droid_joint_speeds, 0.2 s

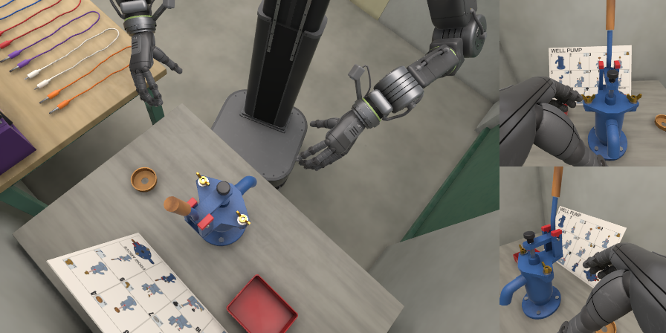R joints -10 41 -8 130 46 -51 42, 420 -156 338, 6 62 -78, 100 0 8, 81, tips 13 -10 103, 18 89 104, 3 90 105, -11 90 102, -24 88 86. L joints -12 43 -4 129 50 -50 39, 420 176 337, 7 -62 -78, -100 0 -8, 81, tips 13 10 103, 18 -89 104, 3 -90 105, -11 -90 102, -24 -88 86. Torso joints 898. Base. Camera 789 125 962, -39 -6 -92, -37 92 9

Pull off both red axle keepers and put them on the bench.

[0.05, -0.04, -0.04, 0.00, -0.06, -0.05, 0.03, 0.00, 0.000, 0.000, 0.000, 0.000, 0.000, 0.000, 0.000, 0.000, 0.000, 0.000, 0.000, 0.000, 0.000, 0.000, 0.000, -0.01, 0.03, 0.02, -0.04, 0.07, 0.04, -0.04, 0.00, 0.000, 0.000, 0.000, 0.000, 0.000, 0.000, 0.000, 0.000, 0.000, 0.000, 0.000, 0.000, 0.000, 0.000, 0.000, 0.000, 0.032, 0.062, -0.10]
